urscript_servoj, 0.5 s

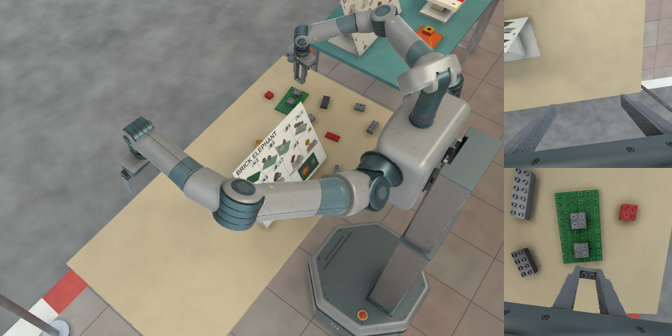R joints 82 40 -105 71 -90 68 -51, 705 -352 68, 1 -1 -100, 99 -11 1, 31. L joints -35 127 29 77 120 -74 6, 645 566 456, 21 0 -98, 0 100 0, 128. Torso joints 795. Base. Camera -126 924 1658, 37 -40 -84, -78 -63 -4
servoj([1.4254, 0.6931, -1.8324, 1.2387, -1.5765, 1.1923, -0.8937]) # right
rq_move(194) # right
servoj([-0.6038, 2.2153, 0.5015, 1.3455, 2.0976, -1.2906, 0.1062]) # left
rq_move(0) # left
set_torso([0.795])
set_base([0.000, 0.000, 0.0000])

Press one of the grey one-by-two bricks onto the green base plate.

servoj([1.4139, 0.5482, -1.8402, 1.3872, -1.6514, 1.1964, -0.8069]) # right
rq_move(214) # right
servoj([-0.6028, 2.2158, 0.5017, 1.3460, 2.0976, -1.2909, 0.1067]) # left
set_base([0.000, 0.000, -0.0002])
